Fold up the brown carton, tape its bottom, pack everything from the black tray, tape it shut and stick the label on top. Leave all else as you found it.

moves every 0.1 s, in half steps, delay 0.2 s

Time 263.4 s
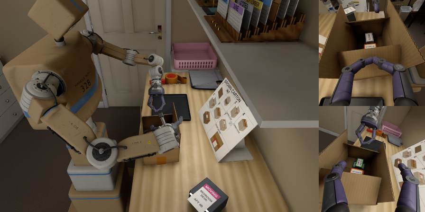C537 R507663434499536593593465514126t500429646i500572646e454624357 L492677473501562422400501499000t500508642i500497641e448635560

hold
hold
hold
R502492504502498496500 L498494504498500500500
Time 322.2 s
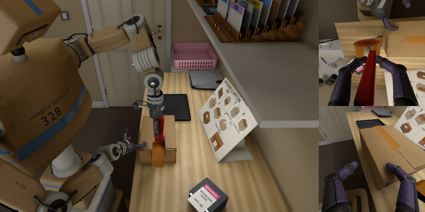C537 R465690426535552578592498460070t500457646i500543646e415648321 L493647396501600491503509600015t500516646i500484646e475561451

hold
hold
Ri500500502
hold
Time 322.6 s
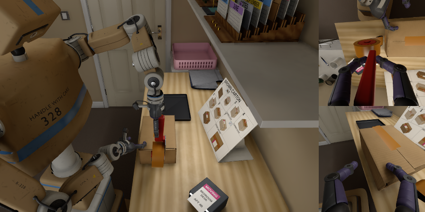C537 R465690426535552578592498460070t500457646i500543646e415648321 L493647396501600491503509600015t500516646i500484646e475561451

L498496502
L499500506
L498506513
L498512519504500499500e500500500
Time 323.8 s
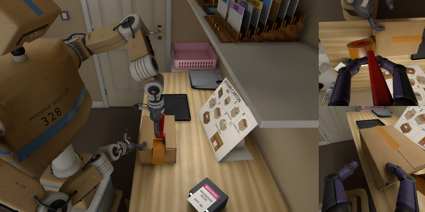C537 R465690426535552578592498460069t500457646i500543646e415648321 L493650404502599512503488599015t500515647i500483644e472559441

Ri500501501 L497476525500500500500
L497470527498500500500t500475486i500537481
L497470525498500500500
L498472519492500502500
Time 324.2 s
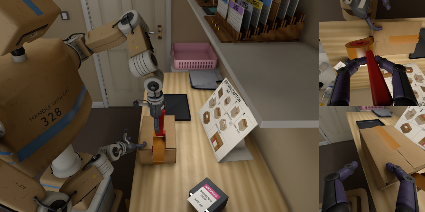C537 R465690426535552578592498460069t500457646i500543647e415648321 L493646406502600509503491600015t500514646i500482644e472555447

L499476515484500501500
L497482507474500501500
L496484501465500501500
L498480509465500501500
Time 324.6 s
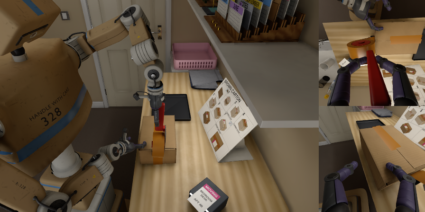C537 R465690426535552578592498460070t500457646i500543647e415648321 L493642408502600495502505600015t500515646i500483644e473554460

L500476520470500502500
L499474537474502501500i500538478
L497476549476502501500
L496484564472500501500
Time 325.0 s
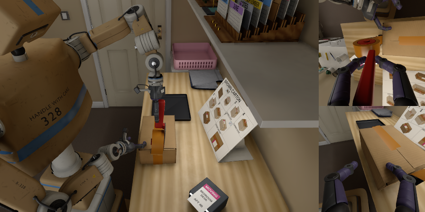C537 R465690426535552578592498460069t500457646i500543647e415648321 L493639412501596473503527596015t500514645i500482646e472558480

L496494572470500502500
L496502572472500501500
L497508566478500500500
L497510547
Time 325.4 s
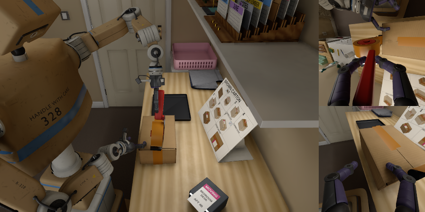C537 R465690426535552578592498460070t500457646i500543647e415648321 L493637426501589454503546589015t500514645i500482646e463565503

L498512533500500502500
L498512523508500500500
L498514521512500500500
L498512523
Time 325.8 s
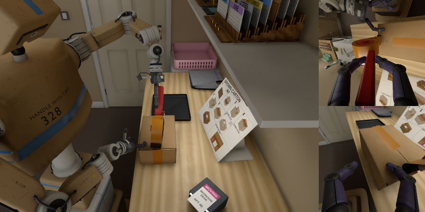C537 R465690426535552578591498460070t500457646i500543647e415648321 L493640434501588452503548588015t500514645i500482645e459569510

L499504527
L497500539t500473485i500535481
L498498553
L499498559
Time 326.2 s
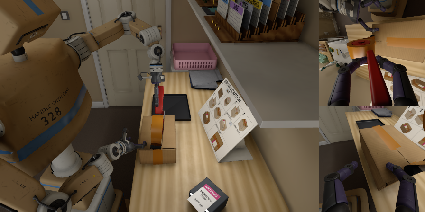C537 R465690426535552578592498460069t500457646i500543647e415648321 L493642440501589455503545589015t500515646i500484644e457570513

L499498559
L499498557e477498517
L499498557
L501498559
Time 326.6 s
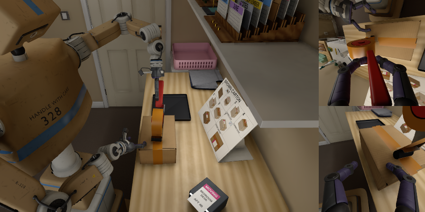C537 R465690426535552578591498460070t500457646i500543647e415648321 L493642453501589455503545589015t500515646i500484644e450571519

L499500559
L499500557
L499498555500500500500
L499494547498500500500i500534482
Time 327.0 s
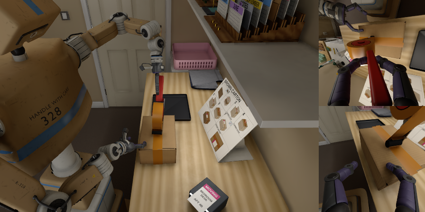C537 R465690426535552578591498460070t500457646i500543647e415648321 L494642466501589454503546589015t500515646i500484644e445573523

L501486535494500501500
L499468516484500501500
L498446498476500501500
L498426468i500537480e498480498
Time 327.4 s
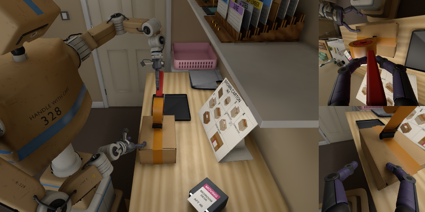C537 R465690426535552578591498460069t500457646i500543646e415648321 L494640473500586448502552586015t500514645i500482645e441575525

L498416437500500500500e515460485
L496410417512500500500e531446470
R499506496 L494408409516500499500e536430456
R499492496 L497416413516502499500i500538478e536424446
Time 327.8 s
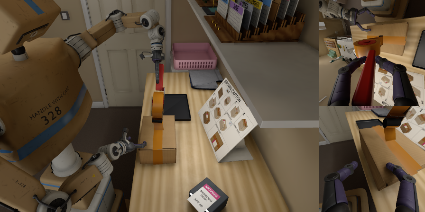C537 R465690426535552578592498460070t500457646i500543647e415648320 L494621460500586449502551586015t500514645i500482646e444567522

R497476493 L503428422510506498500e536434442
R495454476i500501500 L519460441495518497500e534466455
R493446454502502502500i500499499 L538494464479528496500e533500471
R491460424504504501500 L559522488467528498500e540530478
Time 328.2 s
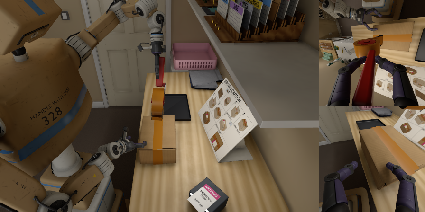C537 R465686424534553577592499460070t500457646i500544647e416647318 L496611447499589453508546588015t500514645i500482646e451554511

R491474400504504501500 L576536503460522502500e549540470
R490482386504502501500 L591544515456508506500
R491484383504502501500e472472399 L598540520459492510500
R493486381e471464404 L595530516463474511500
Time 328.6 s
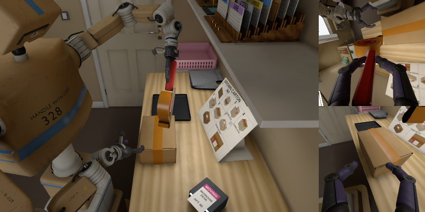C537 R464680405536552578590501457069t500457646i500543646e411645300 L511617446488574433519568571015t500514645i500482646e461561504

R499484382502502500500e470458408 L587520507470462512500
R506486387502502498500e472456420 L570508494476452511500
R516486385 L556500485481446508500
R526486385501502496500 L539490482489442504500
